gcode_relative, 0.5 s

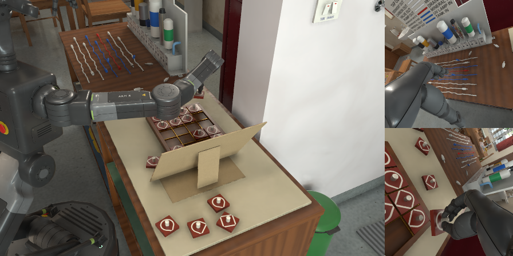R 624 -388 118, 26 -5 -96, 22 97 1, 5, tips 15 36 124, 23 56 125, 6 56 125, -10 43 56, -22 42 51. L 468 185 414, 0 0 -100, -100 0 0, 96, tips 15 12 123, 21 -106 124, 4 -106 125, -13 -107 122, -28 -104 102. Base. Camera -522 -1042 926, 68 40 -61, 52 -86 1

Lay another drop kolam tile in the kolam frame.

T1 G91 G1 X-55.0 Y-40.2 Z-21.6 A0.8 B1.2 C19.3 S0.0
T2 G91 G1 X-0.1 Y-0.3 Z0.1
